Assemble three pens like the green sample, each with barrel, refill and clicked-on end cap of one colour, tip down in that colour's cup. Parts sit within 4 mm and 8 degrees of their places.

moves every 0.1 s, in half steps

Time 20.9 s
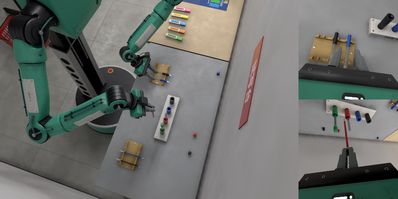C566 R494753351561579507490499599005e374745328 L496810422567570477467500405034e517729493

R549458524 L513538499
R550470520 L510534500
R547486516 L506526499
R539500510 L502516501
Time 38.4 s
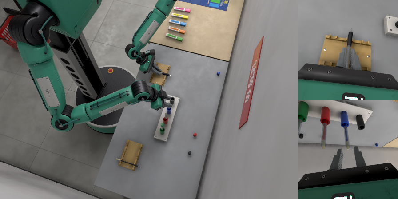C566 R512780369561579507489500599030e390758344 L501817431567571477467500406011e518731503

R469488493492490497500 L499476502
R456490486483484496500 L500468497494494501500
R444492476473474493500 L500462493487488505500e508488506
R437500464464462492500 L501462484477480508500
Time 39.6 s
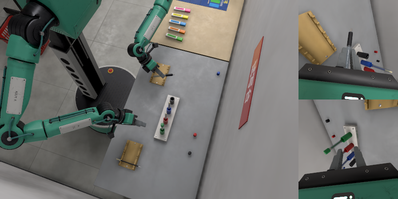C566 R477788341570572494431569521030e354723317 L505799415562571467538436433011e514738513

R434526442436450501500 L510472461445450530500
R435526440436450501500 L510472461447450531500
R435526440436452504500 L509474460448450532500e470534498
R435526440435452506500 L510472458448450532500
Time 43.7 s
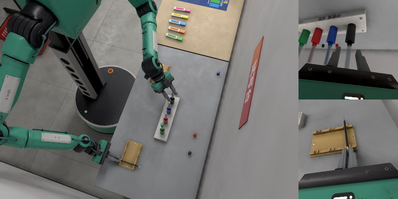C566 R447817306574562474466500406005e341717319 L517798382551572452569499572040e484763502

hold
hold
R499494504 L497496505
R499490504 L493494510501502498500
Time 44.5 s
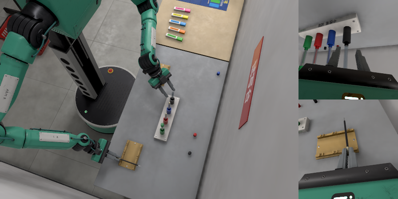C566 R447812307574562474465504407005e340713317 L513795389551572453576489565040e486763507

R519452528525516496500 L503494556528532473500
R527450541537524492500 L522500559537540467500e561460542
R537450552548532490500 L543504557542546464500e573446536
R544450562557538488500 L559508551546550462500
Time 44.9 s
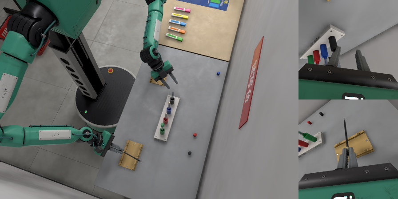C566 R452803314574564478452528417005e342708315 L518795399554571456583460538040e497755516

R549450566561542489500 L571510545550552464500
R550450569565544491500 L579510540552552463500
R549450570565546491500 L581508537552550463500
R549452573563546493500 L580508539551550465500
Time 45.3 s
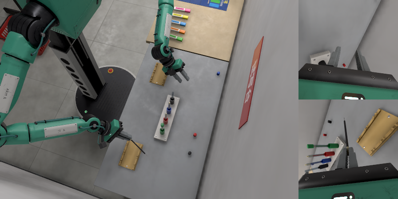C566 R464792330572568486433564464005e345710314 L536798408559571462570432480040e511742520

R549452573562546495500 L580508539552552468500e554430503
R550450571563548497500 L580508539554552467500e550428498
R549450570562548499500 L580508539554552467500e543432494
R550450571562550499500 L580510539555550470500
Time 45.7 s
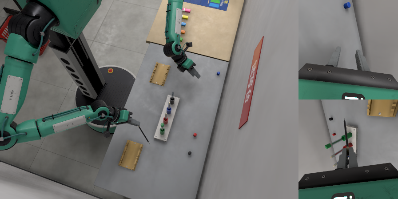C566 R473783343570571492430570513005e351718316 L551800415562571466541434438040e521728520

R550450571560550501500 L580510539557550471500
R550450571559552502500 L579508538557550474500
R550450571560552505500 L579508538557550474500
R550450571559552507500 L577508537556550476500
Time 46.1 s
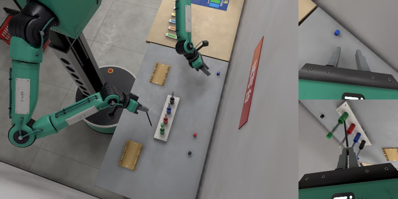C566 R485772359566575500447547571005e362734322 L570803424565571473496467406040e527716518

R549450570556552507500 L569506534551544479500
R547450569553554508500 L558504528543536484500e514460473
R541456563549548507500 L541504521532528488500e510470475
R534462553540540506500 L527500514521520490500
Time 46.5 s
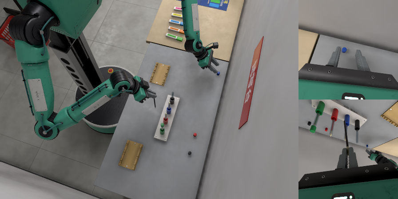C566 R494763371563578505473516595005e378750333 L581805428567571476472494404040e530708513

R526472540528530505500 L513498509512510496500
R516480526519522504500 L504498505
R507490515510512502500 L499498502501500498500
R501494506
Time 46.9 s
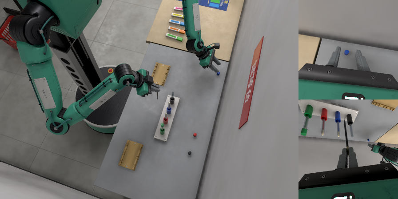C566 R498759377561579506489500599005e387755340 L583805430567571477467501406040e530706512

hold
R499498502500500500500
hold
R502494504 L500502503
R507486507 L502508501
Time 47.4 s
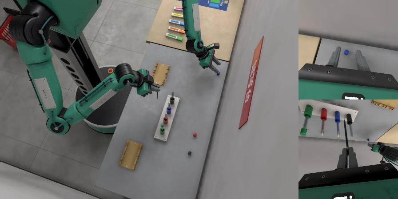C566 R498759377561579506490500599005e388755340 L583805429567570477467500405040e530707512

R518474513 L506518499
R533462518 L509528497499500502500
R548456522 L511536498
R557458523 L513538499
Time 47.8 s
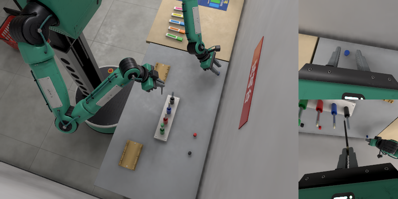C566 R505752380561579506489500599005e399755342 L585811429567571477467500405040e529711509

R557472520501500498500 L510536500
R549492514 L506528499
R536506508 L502518501
R522512503 L500510500
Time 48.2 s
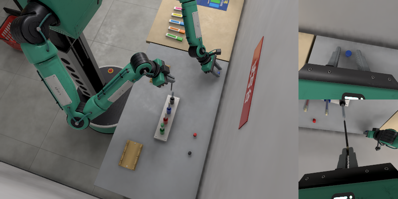C566 R516750384561579507489499599005e410754345 L587818429567571477468500405040e527716506

R509514501 L498504499
R502512501
R499506502
L499498502
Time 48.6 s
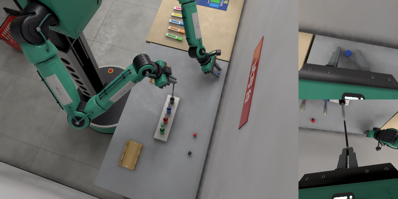C566 R518752384562578507489499599005e410755346 L587818428567571477467500405040e526716506

hold
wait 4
R496498499 L497496500
hold
hold
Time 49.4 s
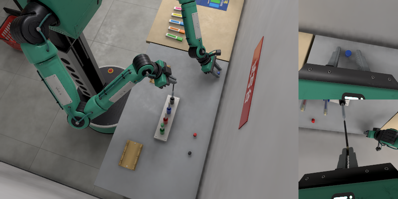C566 R518752383562578507489499599005e410755346 L587818428567571477467500405040e526716506

hold
R499502502
R499504502
R499510502
R499516502
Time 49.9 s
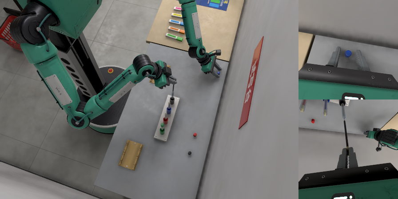C566 R518753384562578507489499599005e409755346 L587818428567571477467500405040e526716506

R497522500
R497530500
R497542500
R499556502
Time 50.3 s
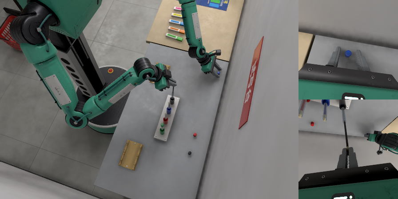C566 R518760384562579507489500599005e406757347 L587818428567571477467500405040e526716506

R497568500
R497572500
R497568500
R499558502
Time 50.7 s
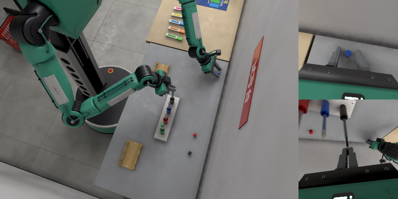C566 R518775384561579507489499599005e401760350 L587818428567571477467500405040e526716506

R499538502
R497522500
hold
hold
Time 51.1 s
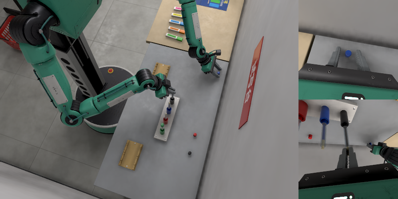C566 R518781383562578507490499599005e398761351 L587818428567571477467500405040e526716506

hold
R499498502500500500535 L497498500500500500460
hold
hold
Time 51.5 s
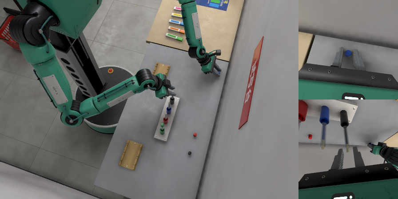C566 R518781384562579507490499599036e399761351 L587818428567571477467500405016e526716506

hold
hold
hold
R496496499 L499494502
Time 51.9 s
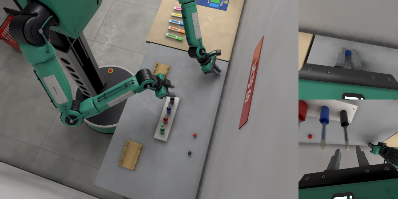C566 R518781384562579507490499599040e399761351 L587818428567571477467500405016e526716506

R490494500497498500500 L499488502
R481488496494496501500 L493478500500502500500
R474482492491492499500 L483468496
R472478478486486500500 L469458488500504500500
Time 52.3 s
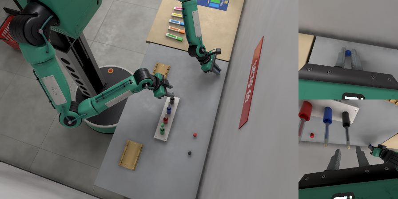C566 R515779383561579506487503599040e397760348 L586815428566571476466500406016e528714507

R475474463476478500500 L455452481500504500500
R486470444466468500500 L441448473500506500500e512468501
R497470427457460502500 L426452466500508500500e509472494
R509470414453454504500 L419454463500508500500e506476495
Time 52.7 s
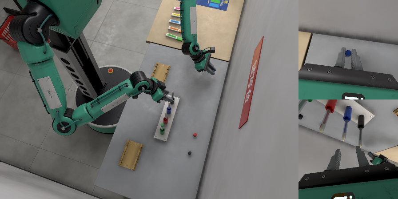C566 R512774372560580500466525590040e395751336 L574805423565571473462500407016e530707509

R517470405449450506500 L414454462500508500500e504484491
R520470402448448508500 L413452461500510500500e504482483
R520468402449446511500 L411454463500510500500e503482478
R519474406448446512500 L411454463500508500500
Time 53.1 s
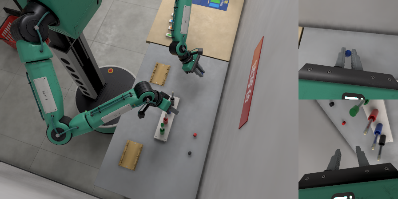C566 R516768351557582493435551557040e398735323 L556795414563571469456500410016e531703507

R520484412449446513500 L411454463500508500500
R523504421451446515500 L411456463500508500500
R528524429453444516500 L413456464500510500500
R528546439453444518500 L413454464500510500500
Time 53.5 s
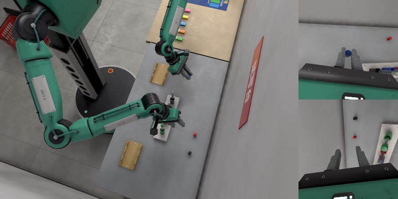C566 R521768336554583486418555514040e402725317 L540787407562571466452500412016e531700501

R528564449455444520500 L413454464500508500500
R528576456455444520500 L414456462500508500500
R530582460456444521500 L415456461500508500500
R530582460457444524500 L422462455500508500500e488488440
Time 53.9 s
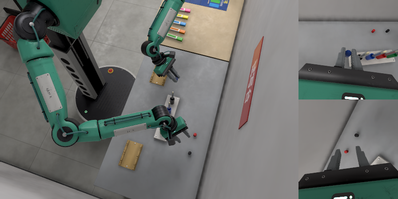C566 R527782324549585479416539463040e411723319 L522778399559571462446500416016e530699492

R529582462461444524500 L432472448500510500500
R526574467465450522500 L447486439500510500500
R523562474472458519500 L462500432500508500500
R517544483478468514500 L476510430500508500500
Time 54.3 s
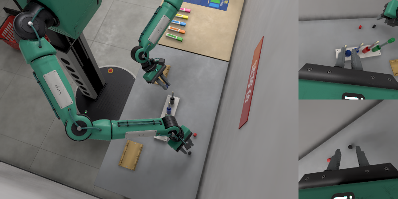C566 R534800315543586474436509424040e422723324 L509774385557571458440501420016e525698479

R510528490486478510500 L486514436
R503514495491488506500 L493512451497506500500
L496508468
L499504484
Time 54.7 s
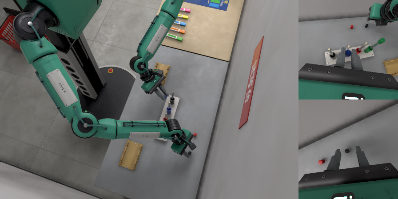C566 R536805313541587472444500417040e425724326 L507776374555571456437500422016e521701471

hold
hold
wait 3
R501498506 L500498503
hold
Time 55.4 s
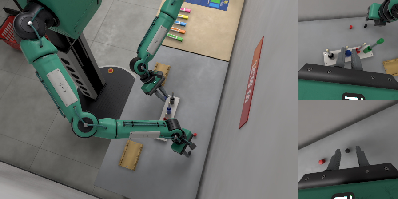C566 R536805313541587472444500417040e425724326 L507777372555571455437500422016e521701470

hold
hold
R498502503 L504498501
R500510503 L509498497501500498500
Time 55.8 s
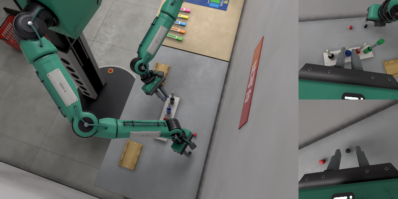C566 R536805313541587472444500417040e426724327 L508777372555571456437500422016e521701470

R505524503 L517498493
R508532503 L520500489
R507536505500498500500 L521506490
R503534502 L516510491
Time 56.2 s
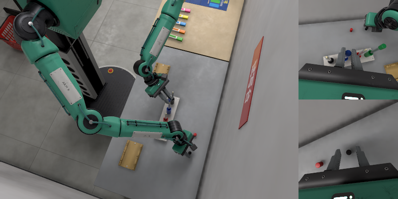C566 R538813313541587472444500417040e428727330 L512778370555571456437501422016e521701469

R502530501 L509512497
R502522501 L503514500
R502512501 L499516502
R500506503 L498516503
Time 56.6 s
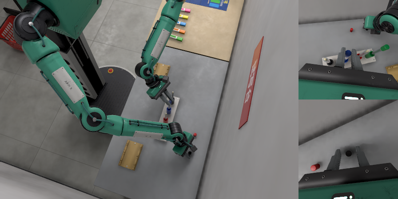C566 R538818313542587472444500417040e431729334 L513781369555570456437501422016e520703469

R499502502 L497518505
L499526504
L499532504
L502522501
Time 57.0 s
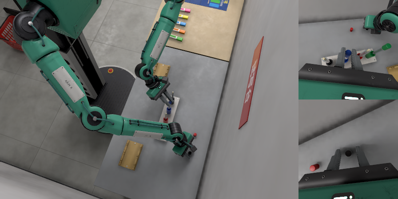C566 R538818313542587472444500417040e431730334 L513783368556569455437501422016e519705469

L498524506
hold
L501524506504500505500
hold
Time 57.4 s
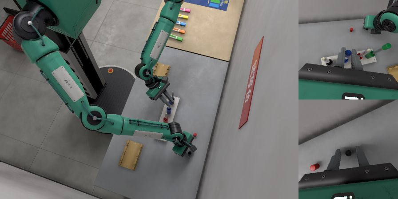C566 R538818313542587472444500417040e431730334 L513783368556569454437500422016e519705469

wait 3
L498522506
R500498500
hold
hold
R502498501
hold
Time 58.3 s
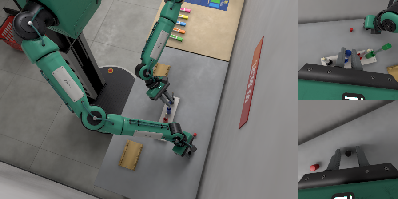C566 R538818313542587472444500417040e432730335 L513783368556569454437500422016e519705469

hold
R499498502500500500460
hold
hold
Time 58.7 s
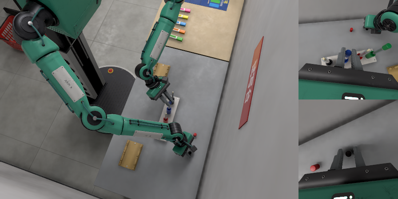C566 R538818313542587472444500417017e431730334 L513783368556569454437500422016e519705469

hold
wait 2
R502496501
R502490501 L498518506
R498480503500498500500 L498514506
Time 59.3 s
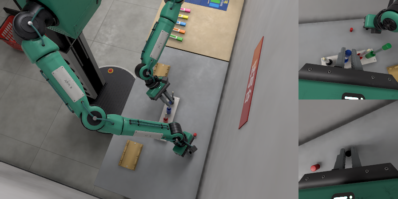C566 R538817313542587472444500417016e431729334 L513783369556569455437500422016e519705469

R492466504498496499500 L499512504
R485450504498494496500 L499508504
R479438510498490496500 L498506506
R472428512498488496500 L498502506
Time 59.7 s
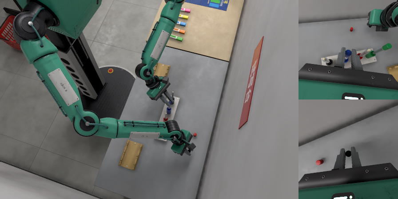C566 R536808314545585473448500414016e424726327 L513783369556570455437500422016e519705469

R464422516497484493500 L497498505
R457420519496482492500 L499496504
R455420520496482492500 L498492503
R451424522497482491500 L498490503
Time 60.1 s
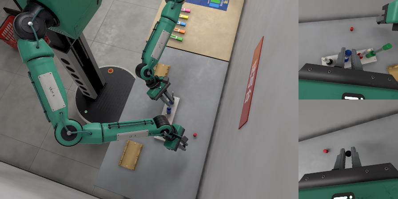C566 R528791317552582476459500409016e411719316 L513783369555571456437500422016e519704469

R444434524499482492500 L497490505
R436448526499480492500 L498490506
R430460527499480492500 L499490504
R423472530499482492500 L499492504
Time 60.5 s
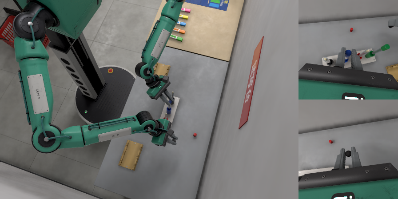C566 R517781321559578482470500405016e394712310 L513781369555571455437500422016e520703469

R417482532499482492500 L498492503
R414488533499482492500 L498490503
R416488534499482492500 L498490503
R423488530499482492500 L499492504e501488496
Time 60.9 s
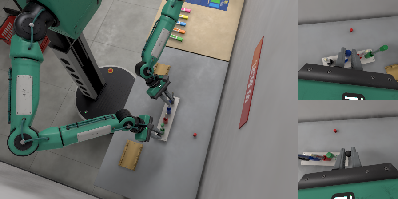C566 R497777327567574489484500401016e376707307 L513779369555571456437500422016e520702469

R436490526500486493500 L499492504e501488496
R452494520501490496500 L499490504e501494498
R468496514500492497500 L499490504
R484498509 L499492504
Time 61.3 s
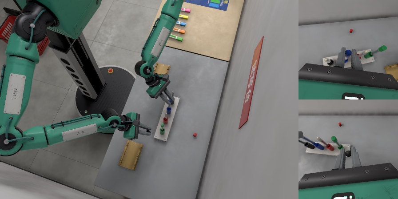C566 R487775331570571495492500400016e366703306 L513778369555571455437500422016e521701469

R494498505
hold
R498498503
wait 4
R498498503
hold
hold
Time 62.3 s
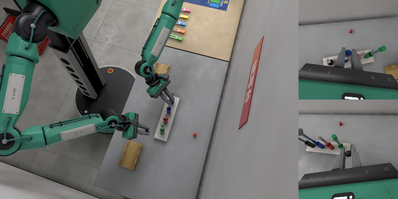C566 R486775331570571495493500400016e365702306 L513778369555571456437500422016e521701469

hold
L498502503
L498506503
L498510503
L499514504
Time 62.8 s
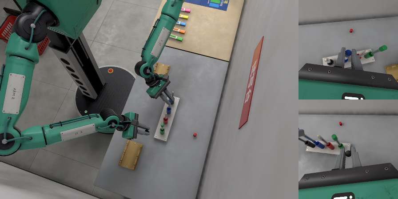C566 R486775331570571495493500400016e365702306 L513779369555571456437500422016e520702469

L499518504
L498516503
L498512503
L498508503
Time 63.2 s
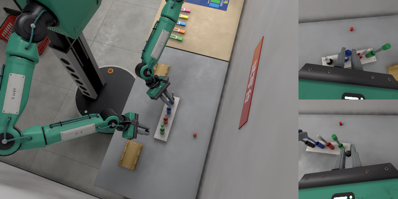C566 R486775331570571495493500400016e365702306 L513782369555571456437500422016e519704469

hold
R499498504
hold
hold
L500498503502500501524
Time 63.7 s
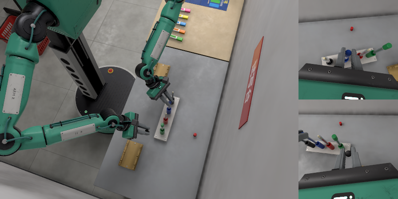C566 R486775331570571495493500400016e365702306 L513783369555571456437500422016e519704469

hold
L498498503500500500500
L498498503
L498498503
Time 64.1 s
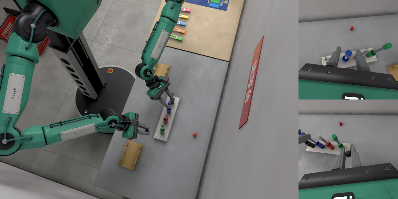C566 R486775332570571495493500400016e365702306 L513783369555571456437501422040e519704469

L495496507
R499498504 L490492510
R502498511 L485486519
R508498520499500502500 L478482528
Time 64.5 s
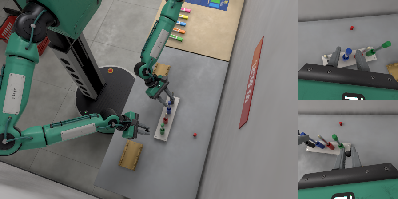C566 R486775332570571495493500400016e365703306 L511782370555571456437501422040e520704470

R516498536499498504500 L476478544500498500500
R525498552500498507500 L478474560
R534500567500496510500 L483474573500496500500
R539500581501496513500 L491476584500496500500
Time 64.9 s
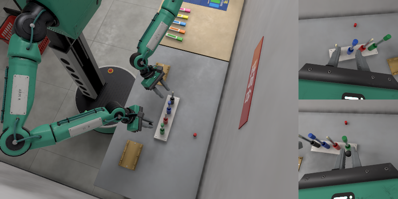C566 R490775340568573496494500400016e374707307 L507778380555571456438500422040e524701476

R543500589501496513500 L496478590500496500500
R545500590499496512500 L500478595500496500500e525480562
R545500590499496512500 L500478598500494500500e524476563
R544498591501496513500 L501476596e520478565
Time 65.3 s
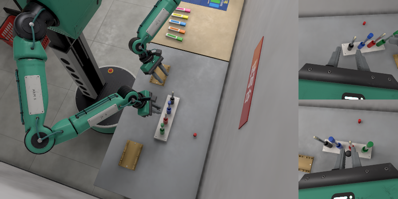C566 R501776360560580499498500400016e392715310 L506773401557571458441500420040e529697490

R542500590501496513500 L501478593500496500500
R541500585499496512500 L500480590500496500500
R535500573499496509500 L500482578501496498500
R529498559500498507500 L500486563501496498500
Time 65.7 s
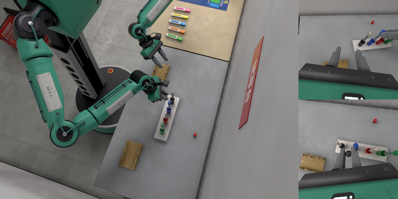C566 R509776377553585500501500400016e410720317 L507768419558571460443500418040e533694504

R517498541501498506500 L499490543
R509498526499498504500 L499492526500498500500
R504498512 L498496513
hold
